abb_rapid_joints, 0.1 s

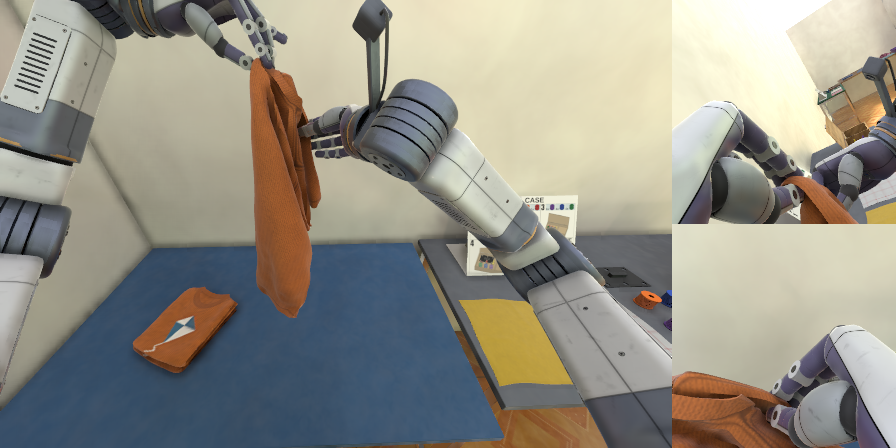R joints 83 18 -49 116 31 -86 131, 560 51 605, 46 85 -26, 88 -47 0, 0, tips 14 40 124, 21 51 126, 4 49 126, -13 47 122, -28 49 109. L joints 99 32 -42 66 131 -80 -26, 539 102 700, -6 -67 -74, -13 74 -66, 0, tips 15 -36 125, 21 -50 126, 7 -48 126, -12 -47 122, -28 -88 110. Torso joints 749. Base. Head 0 34. Camera 138 0 699, 82 0 -57, 0 -100 0
T_ROB_R: MoveAbsJ [82.8,18.4,-48.6,115.8,30.7,-86.2,130.8], vmax, fine, tool0;
T_ROB_R: g_MoveTo 0.0;
T_ROB_R: Set_thumb [14.0,39.8,124.4];
T_ROB_R: Set_index [20.7,50.9,125.8];
T_ROB_R: Set_middle [4.1,49.4,125.9];
T_ROB_R: Set_ring [-12.5,46.7,122.0];
T_ROB_R: Set_little [-28.0,49.4,109.3];
T_ROB_L: MoveAbsJ [98.9,32.0,-42.2,66.0,130.9,-80.1,-25.9], vmax, fine, tool0;
T_ROB_L: g_MoveTo 0.0;
T_ROB_L: Set_thumb [15.4,-36.4,125.0];
T_ROB_L: Set_index [21.3,-50.1,125.6];
T_ROB_L: Set_middle [7.1,-47.9,125.6];
T_ROB_L: Set_ring [-12.1,-47.0,121.8];
T_ROB_L: Set_little [-27.7,-87.7,109.7];
Set_torso [749.0];
Set_base [0.0,0.0,0.0];
Set_head [0.1,34.5];

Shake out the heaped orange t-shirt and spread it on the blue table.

T_ROB_R: Set_thumb [19.5,73.3,107.6];
T_ROB_R: Set_index [19.2,30.0,115.8];
T_ROB_R: Set_middle [4.9,39.5,120.9];
T_ROB_R: Set_ring [-12.5,46.6,122.0];
T_ROB_L: Set_thumb [19.0,-71.4,107.5];
T_ROB_L: Set_index [19.1,-29.5,116.0];
T_ROB_L: Set_middle [5.0,-38.1,120.5];
T_ROB_L: Set_ring [-12.2,-48.0,121.9];
T_ROB_L: Set_little [-27.6,-89.1,109.1];
Set_base [0.0,-0.2,0.0];
Set_head [0.1,34.6];
